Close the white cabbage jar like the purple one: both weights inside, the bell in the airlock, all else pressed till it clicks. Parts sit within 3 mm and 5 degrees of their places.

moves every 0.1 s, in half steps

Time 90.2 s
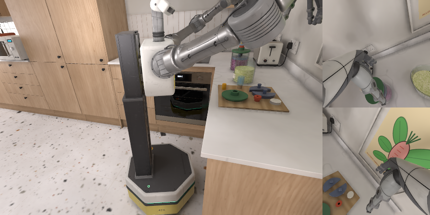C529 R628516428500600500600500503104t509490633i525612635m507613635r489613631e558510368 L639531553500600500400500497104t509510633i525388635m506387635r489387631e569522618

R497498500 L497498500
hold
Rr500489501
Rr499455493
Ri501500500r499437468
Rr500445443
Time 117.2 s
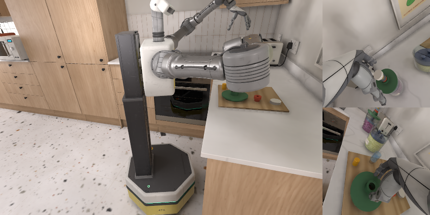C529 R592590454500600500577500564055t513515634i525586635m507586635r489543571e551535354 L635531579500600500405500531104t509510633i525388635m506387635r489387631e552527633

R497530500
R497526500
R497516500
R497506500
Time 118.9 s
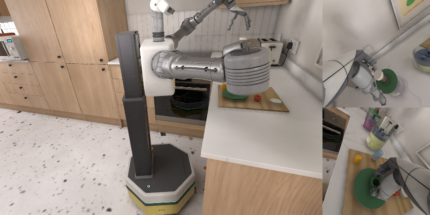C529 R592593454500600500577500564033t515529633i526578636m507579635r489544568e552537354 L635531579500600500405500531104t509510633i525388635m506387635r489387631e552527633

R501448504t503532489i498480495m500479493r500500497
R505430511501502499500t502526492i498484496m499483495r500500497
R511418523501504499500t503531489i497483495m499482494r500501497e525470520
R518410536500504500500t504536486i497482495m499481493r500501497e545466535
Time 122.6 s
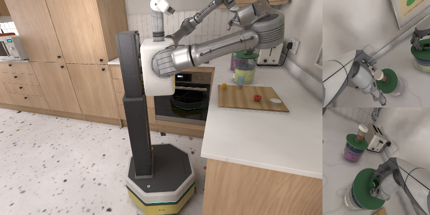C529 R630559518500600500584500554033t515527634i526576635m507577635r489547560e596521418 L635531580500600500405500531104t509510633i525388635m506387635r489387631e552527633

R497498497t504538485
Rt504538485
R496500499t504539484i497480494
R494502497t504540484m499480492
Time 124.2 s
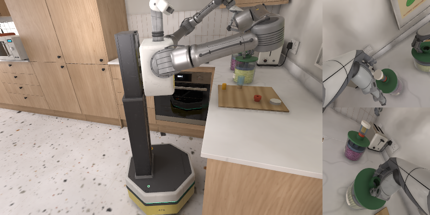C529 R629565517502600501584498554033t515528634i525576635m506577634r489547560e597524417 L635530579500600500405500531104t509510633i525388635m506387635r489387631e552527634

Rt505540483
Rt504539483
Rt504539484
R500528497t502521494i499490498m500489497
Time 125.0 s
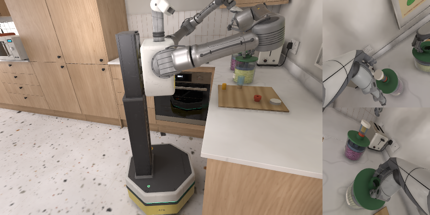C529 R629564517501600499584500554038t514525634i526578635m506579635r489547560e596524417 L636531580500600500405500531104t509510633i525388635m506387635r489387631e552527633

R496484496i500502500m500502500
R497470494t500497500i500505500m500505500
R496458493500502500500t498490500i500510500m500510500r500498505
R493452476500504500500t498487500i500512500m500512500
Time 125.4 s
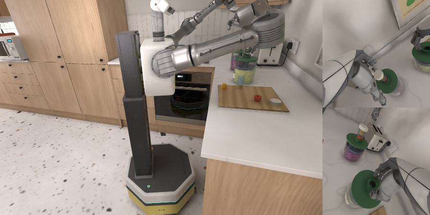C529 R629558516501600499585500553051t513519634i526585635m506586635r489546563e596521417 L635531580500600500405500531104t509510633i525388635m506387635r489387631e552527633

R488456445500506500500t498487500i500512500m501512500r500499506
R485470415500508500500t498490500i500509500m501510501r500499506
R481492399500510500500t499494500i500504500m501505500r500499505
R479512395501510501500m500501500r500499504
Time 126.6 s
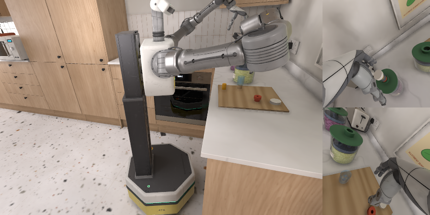C529 R618572458501600500593499536072t511507634i526595636m507595635r489543571e568527368 L635531579500600500405500531104t509510633i525388635m506387635r489387631e552527634

R482556415500510503500
R486554425500510503500
R487552438499508501500
R490546452500506500500
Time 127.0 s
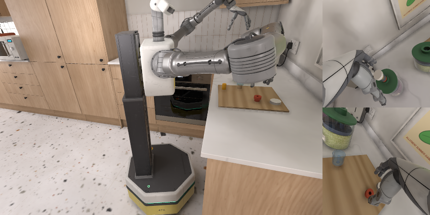C529 R615583443500600500596500530072t511507634i526595636m507595635r489543571e555531357 L635531579500600500405500531104t509510633i525388635m506387635r489387631e552527634

R492540466500504500500
R495532480500504500500
R497522491
R499510499
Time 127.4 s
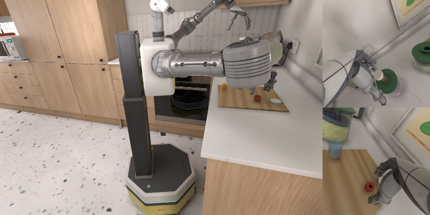C529 R615589439500600500596500527072t511507634i526595636m507595635r489543571e551533354 L635531579500600500405500531104t509510633i525388635m506387635r489387631e552527633

hold
R497500500
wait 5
R499498501
hold
R499498501
hold
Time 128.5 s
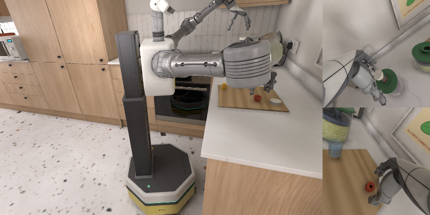C529 R615590440500600500596500527072t511507634i526595636m507595635r489543571e551533354 L635531579500600500405500531104t509510633i525388635m506387635r489387631e552527633

hold
R499504501t500502500i500499500m500498500
R499512501t501506500i500495500m500495500
R499522501t501509500i500492500m500492500
R497528500t502510500i500489500m500490500
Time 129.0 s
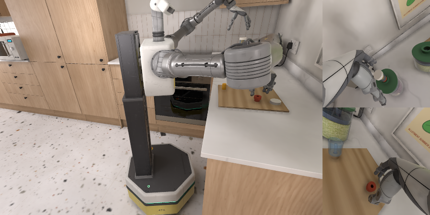C529 R615592440500600500596500527063t512512634i526590636m507591635r489543571e552534355 L635531579500600500405500531104t509510633i525388635m506387635r489387631e552527633

R499524499t502511500i500489500m500489500
R499516499t502510500i500489500m500488500
Rt501509500i500489500m500489500
Rt501509500i500489500m500489500
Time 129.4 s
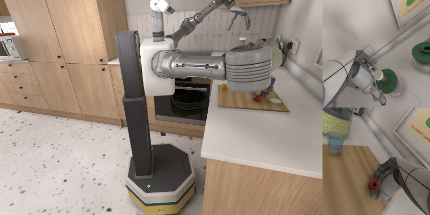C529 R615596440500600500596500527036t514524634i526577636m507576635r489543571e552536354 L635531579500600500405500531104t509510633i525388635m506387635r489387631e552527634

R497498500t501509500i500489500m500489500
Rt501509500i500494500m500495500
Rt500504499i499497499m500498499
Rt501516495i498493497m499493496r500500498
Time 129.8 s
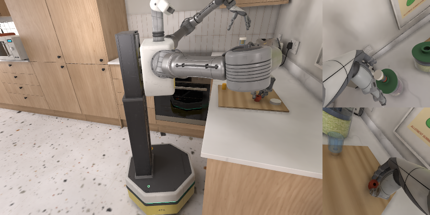C529 R615596440500600500596500527027t515527635i526570636m507571636r489543571e552536354 L635531579500600500405500531104t509510633i525388635m506387635r489387631e552527634

R499492501t503527490i498487495m499487494r500500497
R499480504t503530489i498485495m499486494r500500497
R500462511t503530489i498484495m500485494r500500497
R502448523t503529490m500484494r500500497e521478519
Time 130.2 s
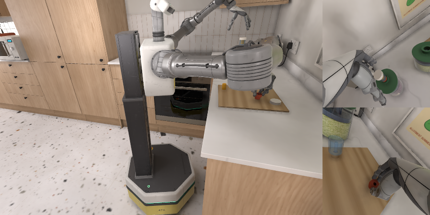C529 R615592441500600500596500527024t515530633i526569635m507570635r489543568e553535355 L635531579500600500405500531104t509510633i525388635m506387635r489387631e552527633

R506436547t503529490r500500497e543476533
R512430567t503529490r500500497
R513428582499498499500t503530490r500501497
R514432589t503530490r500501497
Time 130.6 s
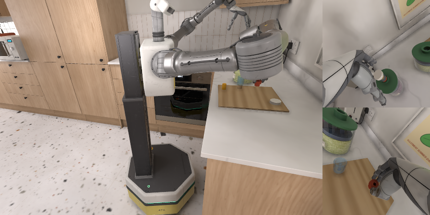C529 R618579453500600500596500528024t515529634i527569635m507570635r489544564e564530364 L635531579500600500405500531104t509510633i525388635m506387635r489387631e552527633

R515434594t503530489
R515438596t503530489r500501498
R515442599500498500500t503530489
R515444599t503530489r500501499
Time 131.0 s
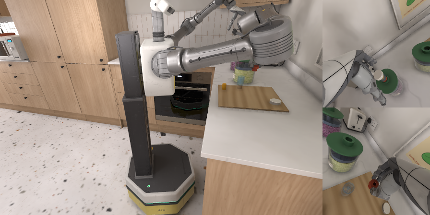C529 R622566474500600500596500529024t515529634i527569635m507570635r489545561e579524381 L635531579500600500405500531104t509510633i525388635m506387635r489387631e552527633

R517448601t503530489r500502499
R518452602t503530489
R517458604501498499500t503530489
R515462599t503530489
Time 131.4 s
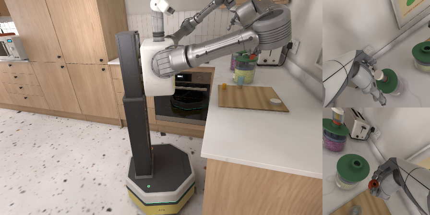C529 R626556495499600499596501529024t515529634i527569635m507570635r489547560e590518403 L635531580500600500405500531104t509510633i525388635m506387635r489387631e552527633

R515472591t503530489
R513482579t503530489
R510494562t503530489
R508502548t503530489
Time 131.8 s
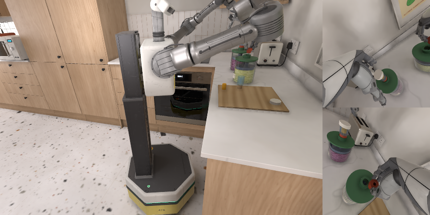C529 R629552513499600499596501530024t515529634i527569635m507570635r489547560e594515420 L635531580500600500405500531104t509510633i525388635m506387635r489387631e552527633

R505508528t503530489
R501508513t503530489
Rt503530489
R497500500t503530489
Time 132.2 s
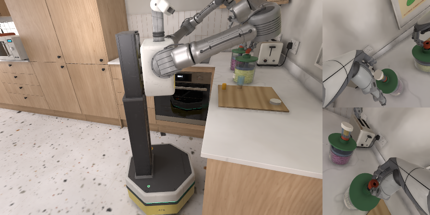C529 R630554518500600500596500530024t515529634i527569635m507570635r489547560e595515424 L635531580500600500405500531104t509510633i525388635m506387635r489387631e552527633

Rt503530489
Rt503530489
Rt503530489
Rt503530489
Rt503530489
Rt503530489
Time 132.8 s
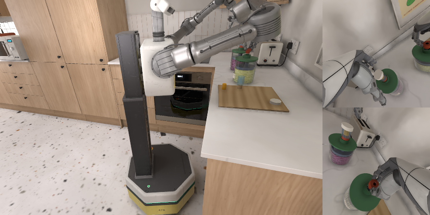C529 R630554518500600500596500530024t515529634i527569635m507570635r489547560e595515424 L635531580500600500405500531104t509510633i525388635m506387635r489387631e552527633

Rt503530489
Rt503530489
Rt503530489
Rt503530489
R497498494t503530489
Rt503530489
Rt503530489
Rt503530489
Rt503530489
Rt503530489
R497500497t505541481i496478491m498478489
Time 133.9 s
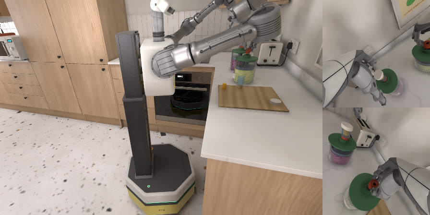C529 R630554517500600500596500530024t515529634i527569635m507570635r489547560e595516424 L635531580500600500405500531104t509510633i525388635m506387635r489387631e552527633

R496502499500498497500t506544479i495476491m498477489
R496506499t507546478i495474490m498475488
R497508497t506546478
R499510496t506545478i496472489
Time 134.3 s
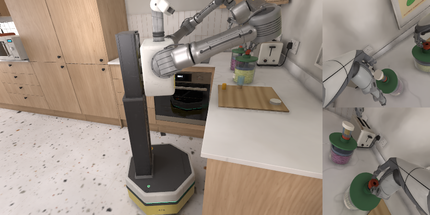C529 R630555517501600500595499530018t516533633i528571637m500563633r489547560e595516423 L635531580500600500405500531104t509510633i525388635m506387635r489387631e552527633

R497512497t506544478i494470487m506482490
R497514497t505542479i492467485m506484491
R497520500t504540480
R497528506t504539480i494463484
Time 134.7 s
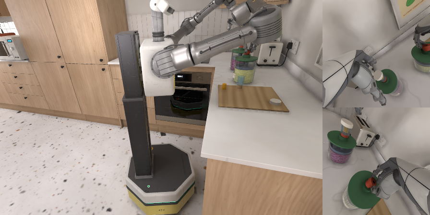C529 R630557516502600500595498530019t516534633i532572636m508566636r489547560e595517422 L635530579500600500405500532104t509510633i525388635m506387635r489387631e552527633

R496534507499500501500t504539481i490469487
R494538508t505538482i490474490m497480489
R493548510t504538483m497481490
R493550513t504537483
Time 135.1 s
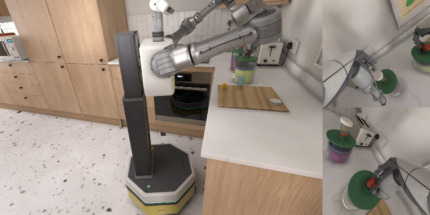C529 R630558516503600500595497530021t516532633i526573636m504566634r489547560e596518422 L635530579500600500405500531104t509510633i525388635m506387635r489387631e552527633

R493548510t505541480i494471489m501480490
R493546510t506543479i496470489
Rt506543478i497469488
Rt506543478
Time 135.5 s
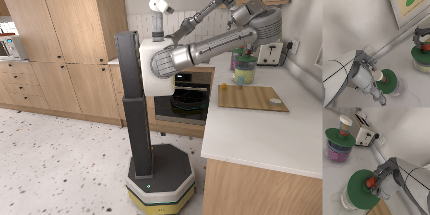C529 R631560515503600500596498529013t516535632i532570636m507557629r489547560e596518422 L635531579500600500405500531104t509510633i525388635m506387635r489387631e552527633

R490528515t506543478i492471488
R490494515t505540481i489474491m499495499
R490482513t504536483i490474491m499500501
R497482503t502528487i497470489m500501502
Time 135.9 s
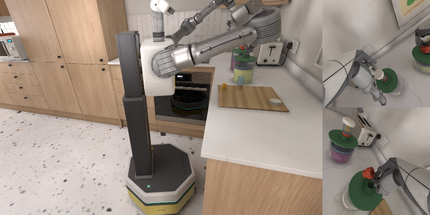C529 R630559518501600499595499530000t520556625i526561634m506549627r489547560e596518424 L636531581500600500405500531104t509510633i525388635m506387635r489387631e552527634

Rt496483509i501502502m501516509r500497510
Ri498504502
Rt496482508
Ri498503500r500499504
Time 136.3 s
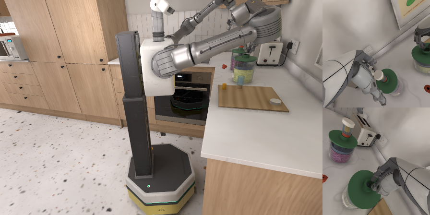C529 R630558517501600499595499530008t517539634i526563636m507564635r489544570e595517423 L635531579500600500405500531104t509510633i525388635m506387635r489387631e552527633

Ri499501500
hold
hold
hold
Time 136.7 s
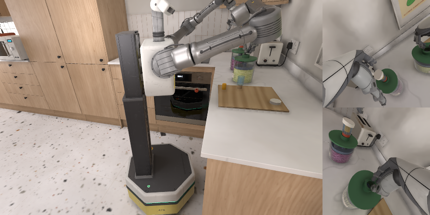C529 R630558517501600499595499530010t516538634i525564635m507564636r490543572e595517423 L635531580500600500405500531104t509510633i525388635m506387635r489387631e552527633

hold
L497498497
hold
R497498497
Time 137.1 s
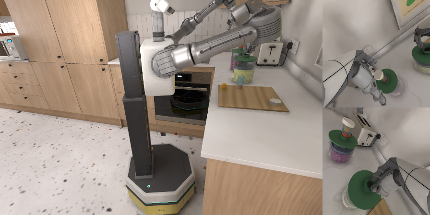C529 R630558517501600499595499530010t516538634i525564635m507564636r490543572e595517423 L635531580500600500405500531104t509510633i525388635m506387635r489387631e552527633

hold
hold
hold
hold
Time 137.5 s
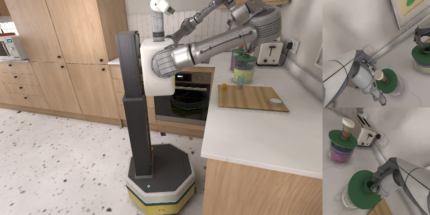C529 R630558517501600499595499530010t516538634i525564635m507564636r490543572e595517423 L635531580500600500405500531104t509510633i525388635m506387635r489387631e552527633

hold
hold
hold
hold
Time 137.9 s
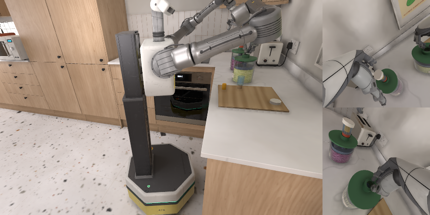C529 R630558517501600499595499530010t516538634i525564635m507564636r490543572e595517423 L635531580500600500405500531104t509510633i525388635m506387635r489387631e552527633

hold
hold
hold
R497490497t499496500i500504500m500503500
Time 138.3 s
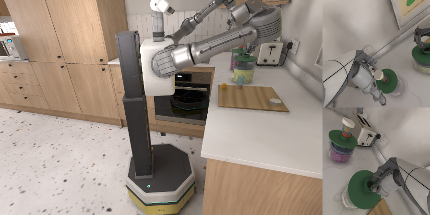C529 R630558517501600499595499530010t516538634i525564635m507564636r490543572e595517423 L635531580500600500405500531104t509510633i525388635m506387635r489387631e552527633

R497478497t499493500i500507500m500507500
R496460493t498490500i500510500m500510500
R492446486t498489500i500511500m500511500
R484438471t498489500i500511500m500511500
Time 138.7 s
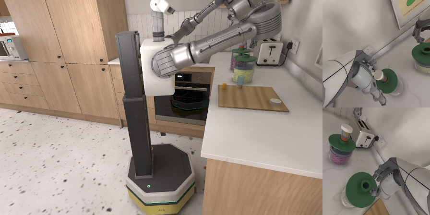C529 R629549516501600499595499530033t515526634i525575635m507576636r490543572e594514423 L635531580500600500405500531104t509510633i525388635m506387635r489387631e552527633

R477440459t498490500i500510500m500510500
R477452453
R480464459
R484478471
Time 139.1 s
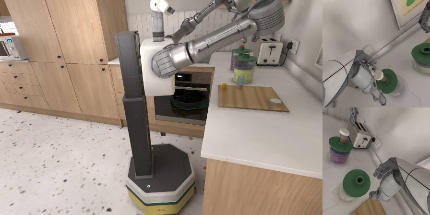C529 R625540507501600500595499530049t513518634i525583635m507584636r490543572e590509415 L635531579500600500405500531104t509510633i525388635m506387635r489387631e552527633

R489488483 L499498499
R494494491
hold
R497498497
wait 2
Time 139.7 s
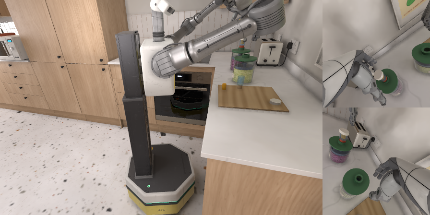C529 R624539506501600499595499530050t513518634i525584635m507584636r490543572e589508414 L635531580500600500405500531104t509510633i525388635m506387635r489387631e552527633

B498499505
B494496513
B489492524
B485489533
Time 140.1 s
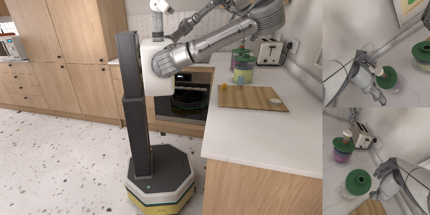C529 R622540509501600499594499533050t513518634i525584635m507584636r490543572e590508416 L631531583500600500404500528104t509510633i525388635m506387635r489387631e545527634

B481486543
B478483551
B474480559
B471478566
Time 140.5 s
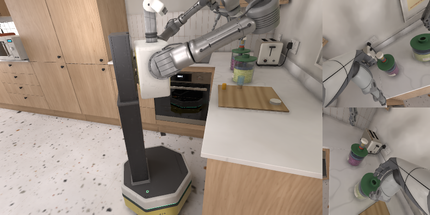C529 R609539522501600499589499547050t513518634i525584635m507584636r490543572e592508425 L607531596500600500401500514104t509510633i525388635m506387635r489387631e515527634

B469476572
B468474576
B466472580
B465471583
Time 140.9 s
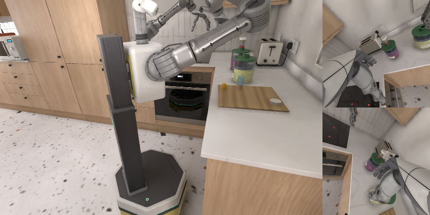C529 R587539537501600499576499565050t513518634i525584635m507584636r490543572e592508439 L569531610500600500400500492104t509510633i525388635m506387635r489387631e472527627

B464471584
B464471584
B464472583
B466473581
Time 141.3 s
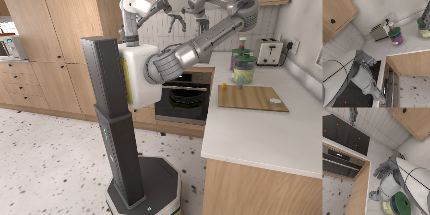C529 R560539548501600500558499581050t513518634i525584635m507584636r490543572e588508454 L525531614500600500405500468104t509510633i525388635m506387635r489387631e426527607

B467474577
B469475572
B471477566
B474480559
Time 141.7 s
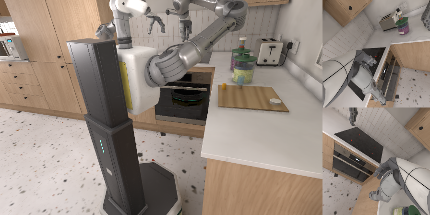C529 R534539552501600500540499592050t513518634i525584635m507584636r490543572e582508466 L486531609500600500414500449104t509510633i525388635m506387635r489387631e391527581

B478483552
B481486544
B485489535
B489492525
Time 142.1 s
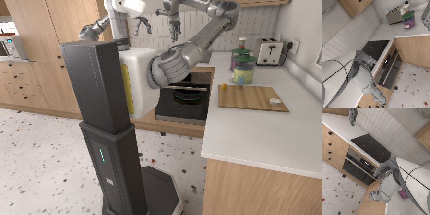C529 R518539552501600500527499596050t513518634i525584635m507584636r490543572e577508473 L463531602500600500422500438104t509510633i525388635m506387635r489387631e372527562

B494495514
hold
hold
hold
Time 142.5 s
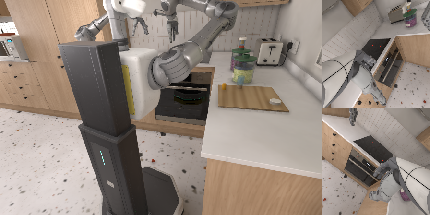C529 R516539552501600500525499597050t513518634i525584635m507584636r490543572e576508475 L459531601500600500423500436104t509510633i525388635m506387635r489387631e369527558

hold
hold
hold
hold
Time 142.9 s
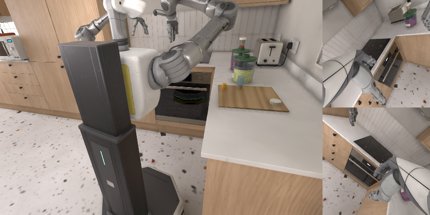C529 R515539552501600501525499597050t513518634i525584635m507584636r490543572e576508474 L459530601500600500423500436104t509510633i525388635m506387635r489387631e369527558

hold
B500500501
B500500507
B500500518
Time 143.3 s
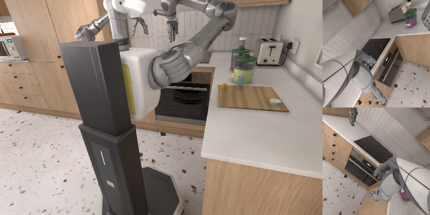C529 R515539553501600500524499597050t513518634i525584635m507584636r490543572e576508475 L458531601500600500424500435104t509510633i525388635m506387635r489387631e368527557

B500500530
B500500541
B500500551
B500500560
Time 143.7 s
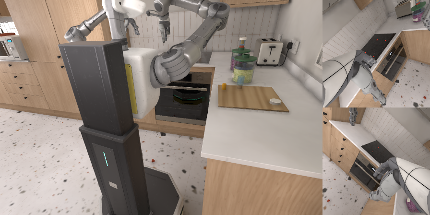C529 R500539559501600501513499599050t513518634i525584635m507584636r490543572e569508489 L438531601500600500432500427104t509510633i525388635m506387635r489387631e354527547

B500500568
B500500574
B500500578
B500500580
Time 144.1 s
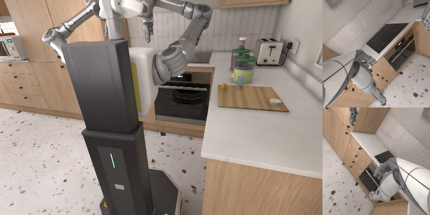C529 R471539567501600501492499600050t513518634i525584635m507584636r490543572e553508513 L402531594500600500448500414104t509510633i525388635m506387635r489387631e331527524

B500500581
B500500580
B500500578
B500500573
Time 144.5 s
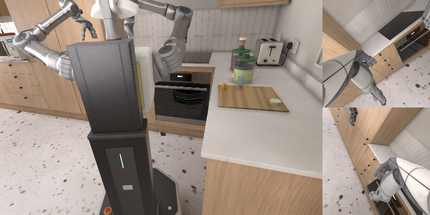C529 R438539568501600501469499595050t513518634i525584635m507584636r490543572e530508534 L364531578500600500470500405104t509510633i525388635m506387635r489387631e311527494

B500500567
B500500560
B500500551
B500500540
